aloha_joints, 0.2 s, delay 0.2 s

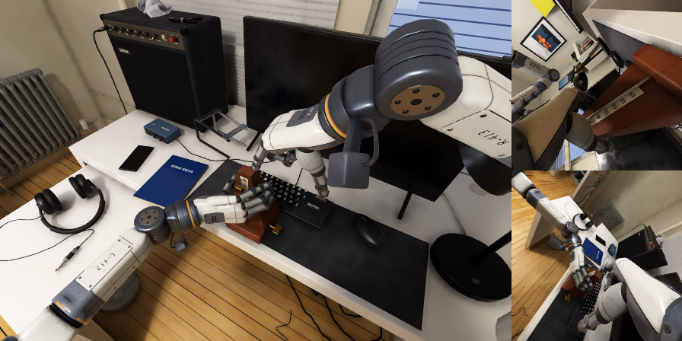R joints 86 64 -54 134 -92 84 -159, 363 -140 1038, 12 -13 -98, 70 71 -1, 72, tips 15 -12 123, 16 106 124, 6 44 74, -10 40 66, -21 39 60. L joints 37 23 -54 83 -48 38 0, 484 -106 895, 71 -71 0, 71 71 0, 79, tips 15 -1 125, 21 -94 126, 4 -96 125, -12 -94 122, -28 -95 107. Torso joints 520. Camera 119 -21 1315, 69 -18 -70, -26 -97 0
[0.643, 0.402, -0.945, 1.446, -0.842, 0.665, 0.008, 0.83, 0.015, -0.001, 0.125, 0.021, -0.094, 0.126, 0.004, -0.096, 0.125, -0.012, -0.094, 0.122, -0.028, -0.095, 0.107, 1.495, 1.113, -0.948, 2.333, -1.613, 1.473, -2.771, 0.75, 0.015, -0.012, 0.123, 0.016, 0.106, 0.124, 0.006, 0.044, 0.074, -0.010, 0.040, 0.066, -0.021, 0.039, 0.060, 0.520]

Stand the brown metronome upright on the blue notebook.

[0.642, 0.403, -0.944, 1.447, -0.842, 0.665, 0.008, 0.73, 0.015, -0.005, 0.125, 0.021, -0.090, 0.126, 0.004, -0.088, 0.125, -0.013, -0.086, 0.122, -0.028, -0.083, 0.110, 1.495, 1.113, -0.948, 2.333, -1.613, 1.473, -2.770, 0.75, 0.015, -0.012, 0.123, 0.015, 0.105, 0.124, 0.006, 0.044, 0.074, -0.010, 0.041, 0.065, -0.021, 0.039, 0.059, 0.520]
